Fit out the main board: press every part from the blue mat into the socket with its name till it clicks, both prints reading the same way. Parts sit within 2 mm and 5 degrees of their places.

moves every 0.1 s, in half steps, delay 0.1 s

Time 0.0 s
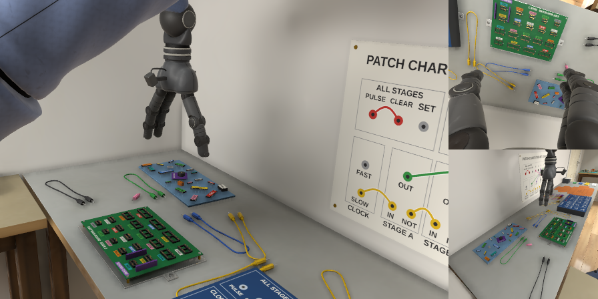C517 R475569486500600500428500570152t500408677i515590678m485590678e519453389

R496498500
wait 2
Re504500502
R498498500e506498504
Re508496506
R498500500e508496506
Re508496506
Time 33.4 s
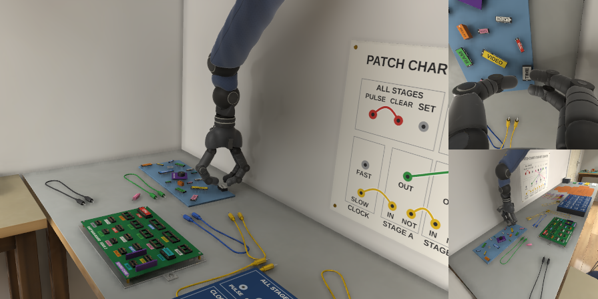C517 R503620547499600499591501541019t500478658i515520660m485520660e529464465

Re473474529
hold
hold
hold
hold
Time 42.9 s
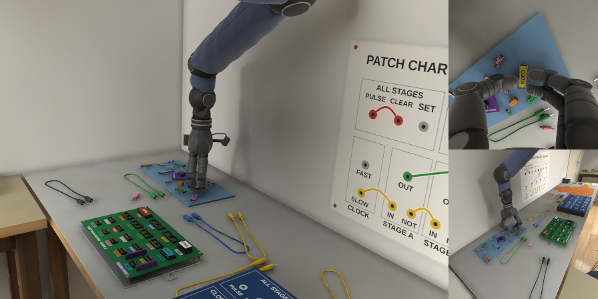C517 R486622548500600499492499400015t500480658i515517660m485518660e529483463

hold
R496502498502500498500
R496506500
R498508500
R498508498
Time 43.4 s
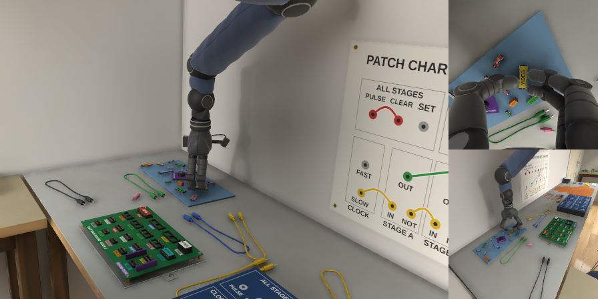C517 R486623548500600500492500400015t500480658i515517660m485518660e529483463

R498506496
R498500498
hold
Rt500505500i500496500m500496500
Rm500495500
Rt500505500i500495500m500495500
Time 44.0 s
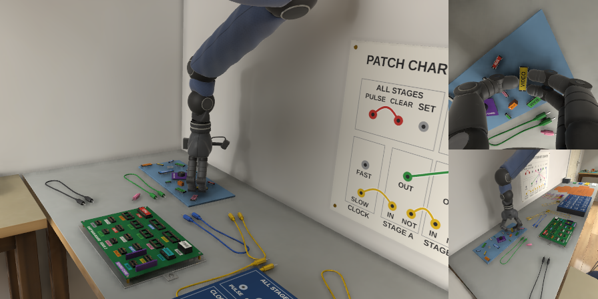C517 R486624548500600500492500400013t500481658i515517660m485517660e529484464

Rt500499500i500499500m500500499
Rt500501499i500498499m500499499
Rt500504497i500497498m500497498
Rt500505497i500496498m500496498
hold
Rt500506497
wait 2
R498488498t500508495i500493496m500494497
R498476496t500509495i500492496m500492497
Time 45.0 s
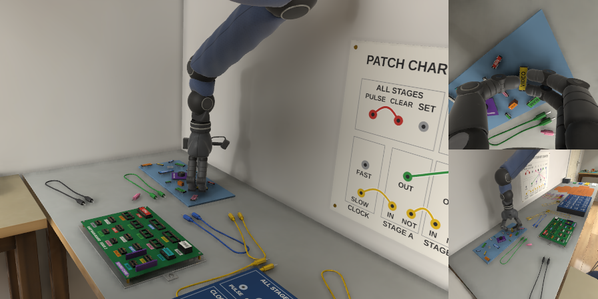C517 R486624548500600500492500400009t500483659i515515660m485515660e529484464

R495470482500506500500t500510495
R491472462500512500500t500510494
R488474434500520500500
R485474407500528500500
R482476393500534500500e544496437
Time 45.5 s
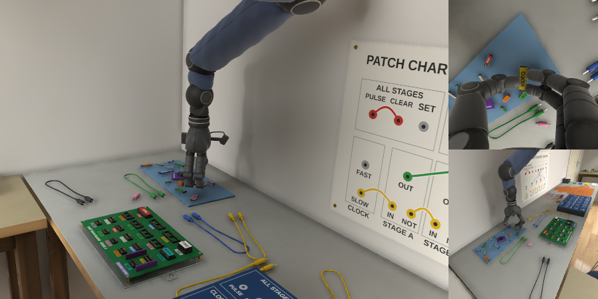C517 R485618540501600501484501401009t500483659i515514660m485514660e534482457

R480480389498536500500e540496439
R480484389498534502500e538498437
R480490387498534502500
R482494387498536502500
R482498387498536500500
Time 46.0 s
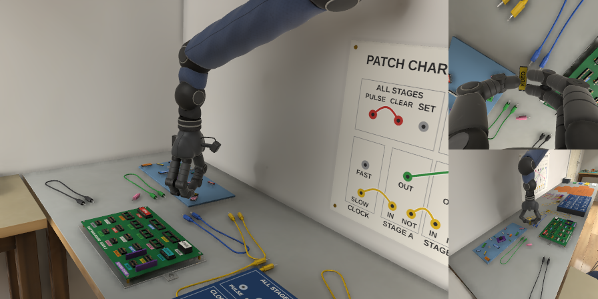C517 R480614511500600501453501411009t500483659i515514660m485514660e546481439

R480502387498536500500
R480506389498534500500e524510441
R480512393498532502500e520508445
R481514401498532502500
R487516423498524500500
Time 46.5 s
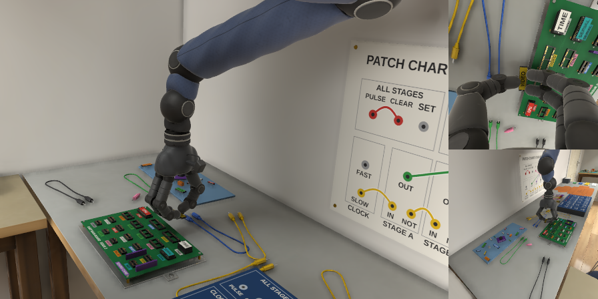C517 R476615482501600501427501431009t500483659i515514660m485514660e553483422

R492516450498516500500
R495508474
hold
hold
R496498500
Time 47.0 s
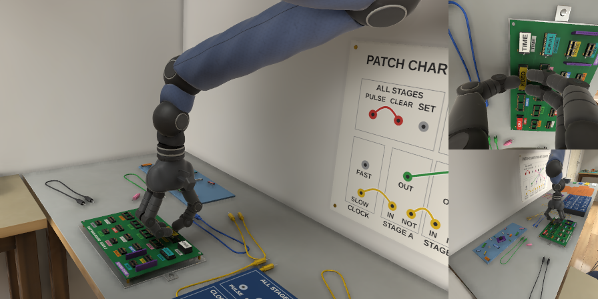C517 R474619469500600500419500442009t500483659i515514660m485514660e555486416

hold
hold
R498500498
R498504498
R498506500502500500500
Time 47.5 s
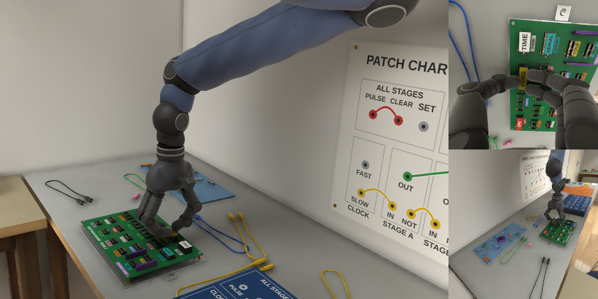C517 R474619469500600500419500442009t500483659i515514660m485514660e555486416

R498506500
R498508498
R498512498
R498520498
R498526498
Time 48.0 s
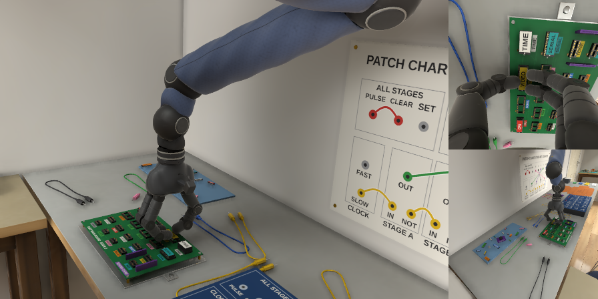C517 R474621470500600501419500442009t500483658i515514660m485514660e555487416

R498530498
R498532498
R498532498
R498530498
R498518498
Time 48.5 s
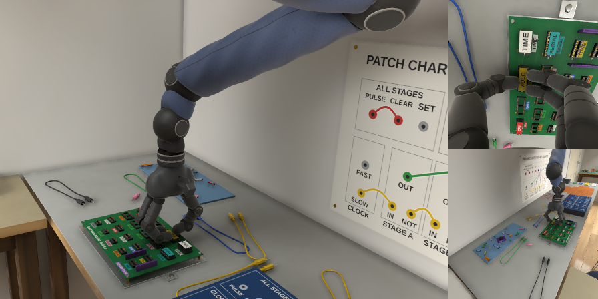C517 R474622470500600501419501442010t500482656i515515657m485515658e555488416

R498508498t500508498i500494499m500494499e500498502
R498498498t500503499i500498499m500498499
R496490498t500500499i500499499m500499499
R496490498
hold
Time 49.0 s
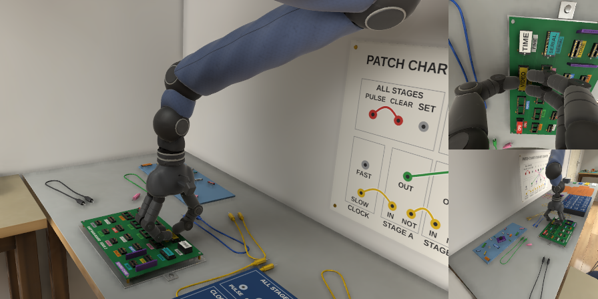C517 R474621470500600500419500442010t500482657i515515658m485515658e555487416

hold
hold
Rt500500501i500501501m500501501
Rt500499502i500502502m500502502
R498494498i500503502m500503502
R498490498
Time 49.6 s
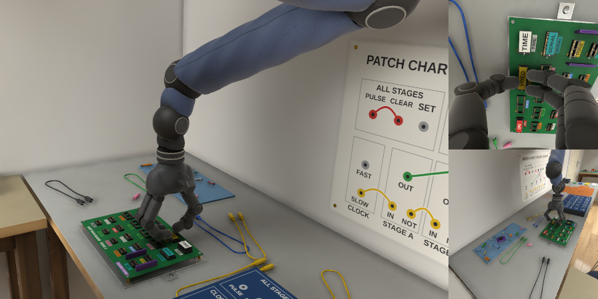C517 R474621470500600500419500442011t500482657i515515659m485515659e555487416

R500486508500492500500t500499501i500502501
R501480522500476500500
R505478542500452500500
R508478564500426498500e489482538
R511480578500412498500e486478546
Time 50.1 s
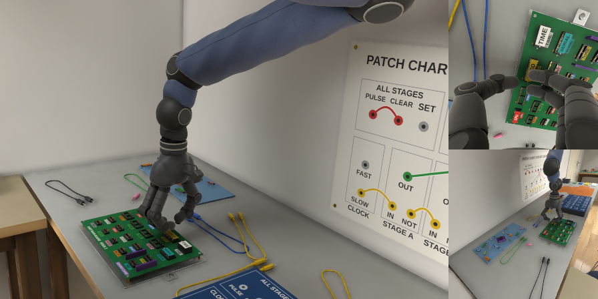C517 R475617476500600500437500422014t500481658i515517660m485517660e555485418

R511486582500410500500e482486545
R511490578500412500500e485488541
R509494576500412500500e482488545
R511496576502412500500e481490543
R511500578502410500500e478492545
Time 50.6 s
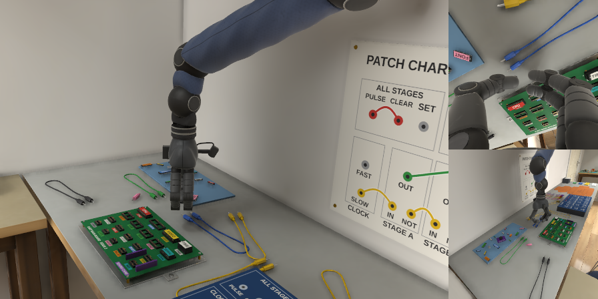C517 R478614498500600499515500401014t500481658i515517660m485517660e550480432

R511504578502410498500e474492551
R509508578502412498500e472492553
R509514578502412500500e470492553
R511516578502410500500
R510518568502422500500
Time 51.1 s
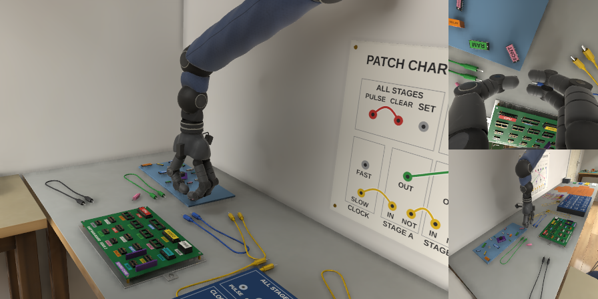C517 R482617520500600500584500445014t500481658i515517660m485517660e542477446

R506520548502442498500
R503516528502464498500
R500506510
hold
hold
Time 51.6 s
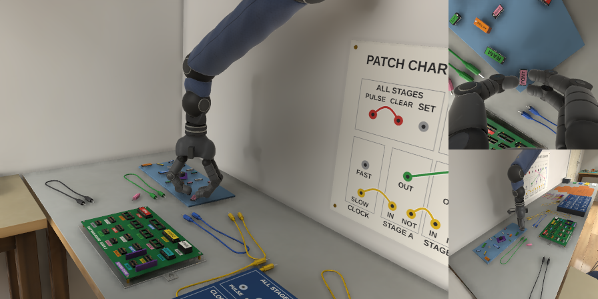C517 R483622530500600500598500480014t500481658i515517660m485517660e536477455

R498498498500500500500
hold
hold
R496500498
R496504498
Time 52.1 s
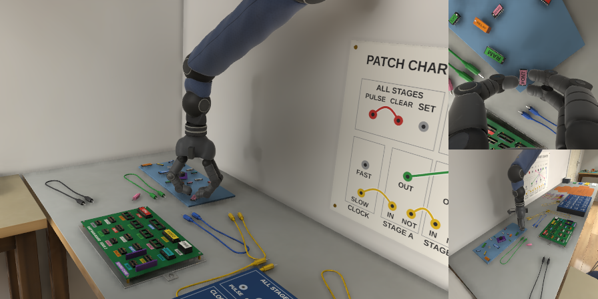C517 R483622530500600500598500480014t500481658i515517660m485517660e536477455

R498508498
R498508500
R498504500
hold
R498498498t500505500i500496500m500497500
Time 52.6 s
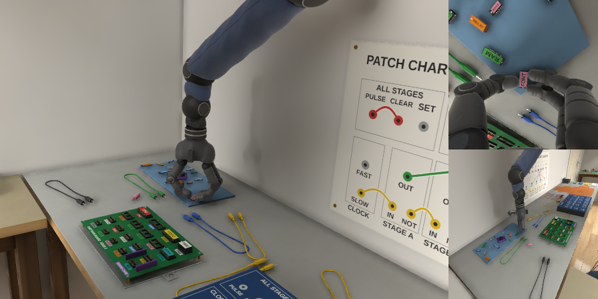C517 R483624530500600500598500480014t500481658i515517660m485517660e536479455

Rm500496500
Rt500505500i500495500m500496500
Rt500500499i500499500m500499500
Rt500502498i500498499m500499499
Ri500498498
Rt500504499i500498499m500498499
Rt500504498i500497499
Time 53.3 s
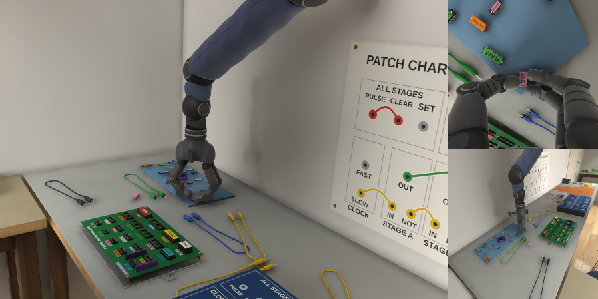C517 R483624530500600500598500480009t500484658i515515660m485515660e536479455

Rm500497499
Ri500496498
Rt500505497m500496498
R498496498
R498486498t500506497i500495498m500495498
R498476496500502500500
R493470482500516500500t500507496i500494497m500494497
R487472462500536500500t500508496
R484474437500558500500i500493497e527500459
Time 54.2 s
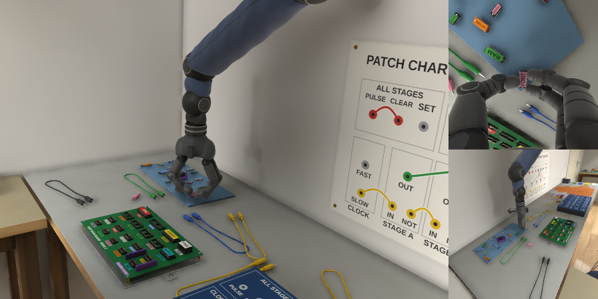C517 R483621528500600500597500475009t500484659i515515660m485515660e538477453

R479476421500576500500t500509495m500493497e530502453
R477478413500584500500
R477482411498586500500t500510494i500492496m500492496
R477486411498586500500
R475488411498586500500e524514451
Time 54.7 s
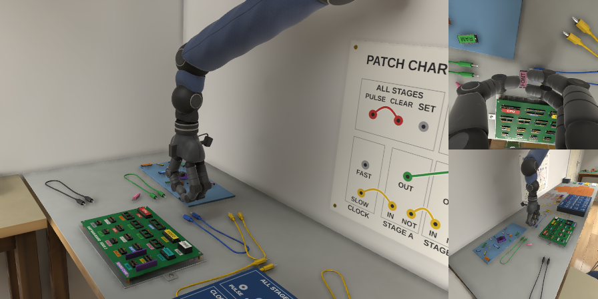C517 R478615508500600501560500420009t500484659i515515660m485515660e546478440

R475494411500586500500e524510451
R477496413500586500500e520510455
R477500411498584500500
R477502411498584500500
R477508411498586502500
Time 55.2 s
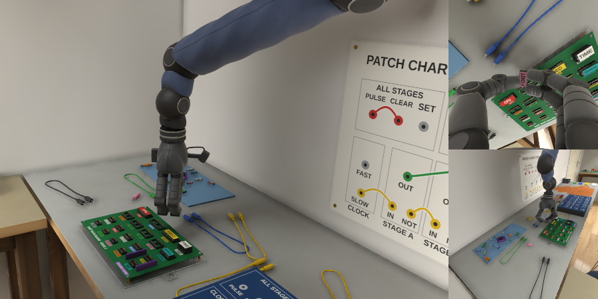C517 R473614484501600501484501401009t500484659i515515660m485515660e552481427

R475512409498588502500e516516455
R479516419500578500500
R482518439500558500500
R489514464498536500500
hold
